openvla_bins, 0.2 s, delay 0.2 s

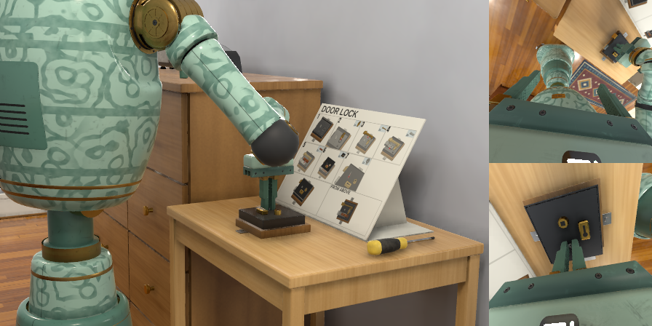R 56 98 1642, -1 99 17, -89 7 -44, 8. L -194 -215 1736, 7 100 -1, 76 -6 -65, 110. Base. Camera 1237, 1 -98 -18

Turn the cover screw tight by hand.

128 128 128 127 210 143 0 128 128 128 128 128 128 255 128 128 128
